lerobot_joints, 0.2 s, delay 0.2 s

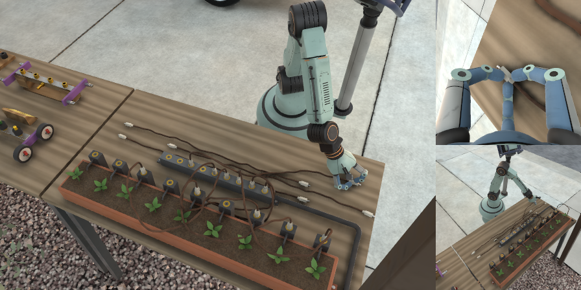R joints -31 6 127 53 31 72, 288 328 857, -3 57 -82, 5 -82 -57, 14, tips 0 -16 132, 13 7 132, -13 6 132. Torso joints 123. Base. Camera 1103 230 1908, -57 -30 -77, -42 90 -3
{"j1.pos": -31.3, "j2.pos": 6.0, "j3.pos": 126.9, "j4.pos": 53.3, "j5.pos": 31.1, "j6.pos": 71.6, "grip.pos": 10, "thumb_x.pos": 0.0, "thumb_y.pos": -15.9, "thumb_z.pos": 132.3, "index_x.pos": 13.1, "index_y.pos": 6.6, "index_z.pos": 132.5, "middle_x.pos": -12.9, "middle_y.pos": 6.4, "middle_z.pos": 132.4, "t1.pos": 122.9, "forward.pos": 0.0, "left.pos": 0.0, "turn_left.pos": 0.0}

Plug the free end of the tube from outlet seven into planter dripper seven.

{"j1.pos": -31.3, "j2.pos": 5.7, "j3.pos": 126.9, "j4.pos": 53.0, "j5.pos": 31.3, "j6.pos": 71.9, "grip.pos": 0, "thumb_x.pos": 0.0, "thumb_y.pos": -13.1, "thumb_z.pos": 130.4, "index_x.pos": 8.6, "index_y.pos": 5.4, "index_z.pos": 129.9, "middle_x.pos": -8.1, "middle_y.pos": 5.1, "middle_z.pos": 129.9, "t1.pos": 122.8, "forward.pos": 0.0, "left.pos": -0.1, "turn_left.pos": 0.0}
